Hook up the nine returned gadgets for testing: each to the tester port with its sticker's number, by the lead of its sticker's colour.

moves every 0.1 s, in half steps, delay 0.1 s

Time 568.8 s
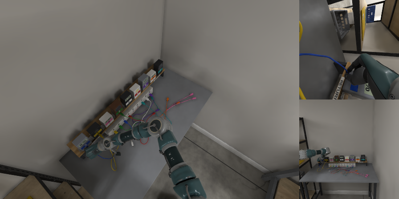C556 R407750318444571543439500421000t518544623i517549625m506544569r490540561l479540556e515670319

R491494512499500504500t501527485m500500497r500500497l500501498
R493496508509500495500m500500497l500501498
R492492510514502493500m500500497r500501498l500501498
R489486511511502494500m500500497l500501498
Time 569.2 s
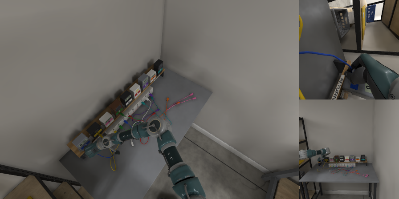C556 R405751320446571545439504421000t521545622i517550625m506544565r490540558l479541553e512668318

R491486512499502502500m500501498r499501498l500501498
R490492513487502512500r499501499
R492494520483502515500m500501499
R491488522493502508500t498527485r500502499
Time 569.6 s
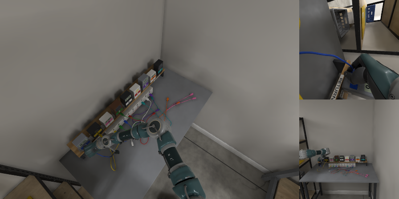C556 R405751320443572540440496420000t522545623i517551625m506545563r490541557l478542551e516674319

R488488519504504500500
R484490517514504493500
R486492520513504494500
R485492522504504501500
